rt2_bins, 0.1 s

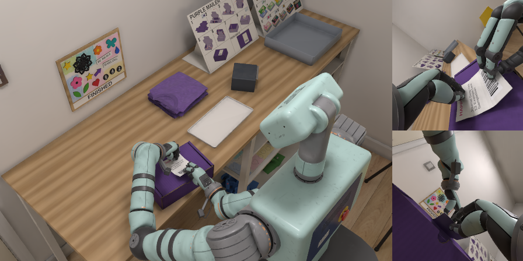R 430 15 902, 86 -12 -50, 50 -7 86, 0, tips 15 35 104, 20 43 104, 4 43 105. L 511 2 889, 4 -21 -98, -19 96 -21, 0, tips 13 -39 104, 18 -46 106, 3 -41 105. Base. Camera -150 580 1974, 47 -49 -73, -72 -69 0

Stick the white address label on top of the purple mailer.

0 128 128 128 128 128 128 255 128 128 128 128 128 128 128 128 128 128 128 128 128 128 128 255 129 123 121 127 132 125 128 130 126 128 128 128
